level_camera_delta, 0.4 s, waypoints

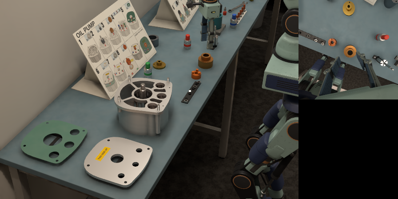R 237 970 1766, 0 100 -1, -24 1 97, 62. Base. Camera 1101, -1 59 81, 100 1 0

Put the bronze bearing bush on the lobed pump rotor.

R503558508501502500500 B500500500
